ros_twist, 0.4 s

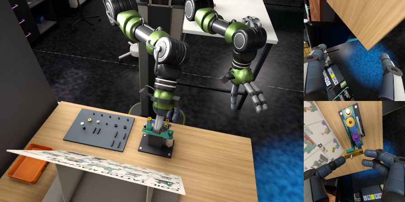R 562 143 1020, 2 17 -99, -96 28 3, 36, tips 0 -28 129, 12 29 131, -12 23 129. L 413 404 1008, 61 33 -72, -63 -34 -69, 126, tips 0 75 145, 12 -74 147, -12 -74 147. Base. Camera 952 165 1533, -68 -13 -72, -20 98 1

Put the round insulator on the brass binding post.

right_twist: {linear: {x: -0.001, y: -0.002, z: 0.020}, angular: {x: 0.00, y: 0.00, z: 0.00}}
right_gripper: {position: 0.039}
right_thumb: {thumb_x: 0.000, thumb_y: -0.003, thumb_z: 0.001}
right_index: {index_x: 0.000, index_y: 0.000, index_z: 0.000}
right_middle: {middle_x: 0.000, middle_y: 0.007, middle_z: 0.002}
left_twist: {linear: {x: 0.000, y: 0.000, z: 0.000}, angular: {x: 0.00, y: 0.00, z: 0.00}}
left_gripper: {position: 0.126}
left_thumb: {thumb_x: 0.000, thumb_y: 0.000, thumb_z: 0.000}
left_index: {index_x: 0.000, index_y: 0.000, index_z: 0.000}
left_middle: {middle_x: 0.000, middle_y: 0.000, middle_z: 0.000}
cmd_vel: {linear: {x: 0.000, y: 0.000}, angular: {z: 0.000}}
